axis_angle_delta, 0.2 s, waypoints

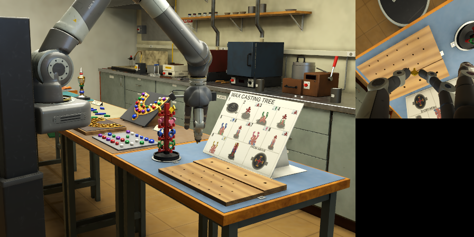R 485 -254 145, 1 0 -100, 68 73 1, 19, tips 0 -23 176, 30 114 166, 0 19 178, -30 116 164. Base. Camera -616 -1223 480, 71 68 -19, 70 -72 1

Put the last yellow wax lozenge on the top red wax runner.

position: 1.4 4.2 2.4; rotation: 0.07 0.03 -1.00 9.0; gripper: 0.4; thumb: 0.0 0.2 -0.1; index: 0.0 0.5 -0.4; middle: 0.0 -0.3 -0.1; ring: 0.0 0.0 0.0
